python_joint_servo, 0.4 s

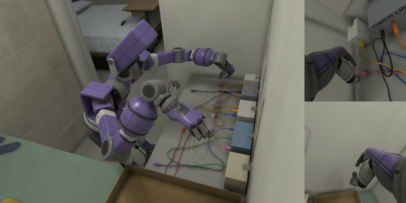R joints 114 51 -35 96 38 -97 45, 607 -368 447, 46 -6 -89, 78 -45 43, 10, tips 17 29 107, 18 65 108, 7 43 74, -10 41 66. L joints 91 59 -56 81 37 -97 40, 536 492 101, -39 27 -88, -77 -61 15, 20, tips 15 -20 124, 15 -69 125, 6 -43 74, -10 -40 66. Torso joints 399. Base. Camera 724 -865 1015, -39 68 -62, 91 38 -15
right.servo_j([1.989, 0.896, -0.608, 1.670, 0.662, -1.686, 0.787])
right.gripper.move(0.010)
right.move_thumb(0.017, 0.029, 0.107)
right.move_index(0.018, 0.065, 0.108)
right.move_middle(0.007, 0.043, 0.074)
right.move_ring(-0.010, 0.041, 0.066)
left.servo_j([1.580, 1.022, -0.977, 1.422, 0.642, -1.695, 0.703])
left.gripper.move(0.020)
left.move_thumb(0.015, -0.020, 0.124)
left.move_index(0.015, -0.069, 0.125)
left.move_middle(0.006, -0.043, 0.074)
left.move_ring(-0.010, -0.040, 0.066)
torso.move(0.399)
base.move(0.000, 0.000, 0.000)

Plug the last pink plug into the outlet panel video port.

right.move_thumb(0.017, 0.028, 0.106)
right.move_index(0.017, 0.065, 0.108)
right.move_middle(0.007, 0.043, 0.075)
right.move_ring(-0.010, 0.041, 0.065)
left.servo_j([1.473, 1.138, -1.055, 1.629, 0.495, -1.578, 0.661])
left.gripper.move(0.016)
left.move_thumb(0.015, -0.023, 0.124)
left.move_index(0.015, -0.071, 0.125)
left.move_middle(0.006, -0.044, 0.074)
